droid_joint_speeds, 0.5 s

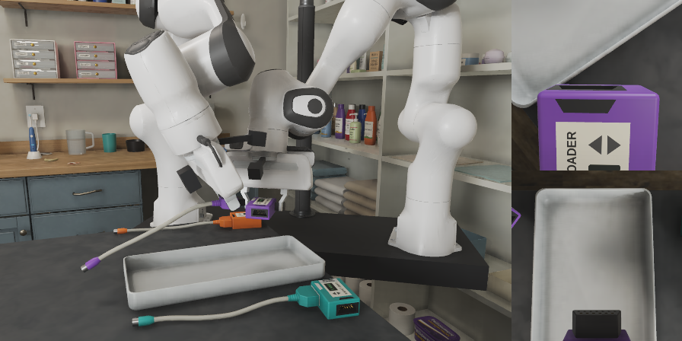R joints 45 16 -21 113 37 62 -119, 555 -43 141, -24 37 -90, 83 55 0, 35. L joints 70 2 -18 144 -22 28 70, 374 -19 83, 24 0 -97, -1 -100 0, 50. Camera 1213 163 322, -96 -23 -19, -23 97 0

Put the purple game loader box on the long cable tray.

[0.00, 0.00, 0.00, 0.00, 0.00, 0.00, 0.00, 0.68, -0.17, -0.01, -0.02, 0.04, 0.44, -0.23, -1.55, 0.50]
